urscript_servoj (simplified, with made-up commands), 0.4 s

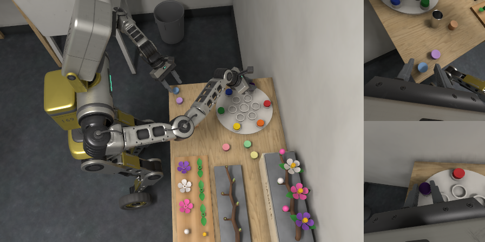R joints 69 -3 -72 47 -148 55 46, 681 36 857, 69 13 -72, 19 -98 0, 29. L joints 28 59 -51 140 -133 64 20, 344 112 854, 39 -47 -79, -77 -64 0, 52. Torso joints 368. Base. Camera 327 -695 2066, 1 46 -89, 98 -18 -8
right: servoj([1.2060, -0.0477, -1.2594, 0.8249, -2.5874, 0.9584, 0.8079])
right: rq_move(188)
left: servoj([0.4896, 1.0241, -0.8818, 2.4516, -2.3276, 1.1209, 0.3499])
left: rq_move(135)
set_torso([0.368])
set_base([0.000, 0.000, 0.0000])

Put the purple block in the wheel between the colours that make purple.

right: servoj([1.1927, -0.0524, -1.2653, 0.8037, -2.5950, 0.9334, 0.8092])
right: rq_move(200)
left: servoj([0.4746, 1.0140, -0.8935, 2.4354, -2.3517, 1.1074, 0.3443])
set_base([0.000, 0.000, 0.0001])
